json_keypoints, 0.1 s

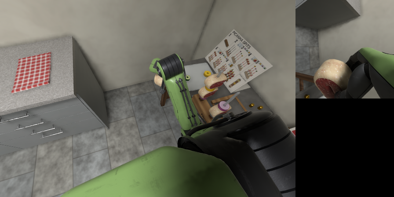R 469 -267 402, 16 -59 -79, 88 45 -16, 47, tips 15 15 124, 21 77 125, 4 77 126, -13 76 122. Base. Camera 112 -27 894, 46 -20 -87, -40 -92 0
{"arm": {"points": [450.7, -196.7, 497.2, 439.7, -282.3, 407.3, 498.9, -252.1, 396.5], "thumb": [15.4, 14.6, 124.3], "index": [21.2, 77.0, 125.4], "middle": [3.8, 76.9, 125.7], "ring": [-12.7, 76.0, 121.5]}, "base": [0.0, 0.0, 0.000]}

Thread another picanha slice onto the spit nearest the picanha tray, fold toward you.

{"arm": {"points": [465.8, -162.7, 528.5, 486.2, -251.8, 446.5, 525.9, -218.9, 437.3], "thumb": [13.7, 27.5, 122.3], "index": [21.1, 69.4, 124.4], "middle": [3.8, 72.0, 124.4], "ring": [-12.6, 74.9, 121.4]}}
